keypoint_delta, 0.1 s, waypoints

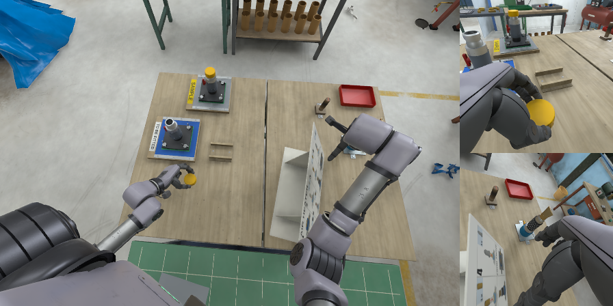R 367 607 251, -4 99 -13, 80 11 59, 96, tips 15 -12 123, 26 105 124, 5 106 125, -16 106 122, -40 102 103. L -166 811 200, 56 83 -5, -7 -1 -100, 41, tips 15 -19 124, 23 -75 125, 5 -75 125, -12 -43 56, -28 -40 51. Base. Camera 923, 0 93 36, 100 0 0

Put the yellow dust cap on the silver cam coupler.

R500500499t500500500i500500500r500500500 L485449565510500542490500512t506455482i498525493m500523491r500501500l500501501
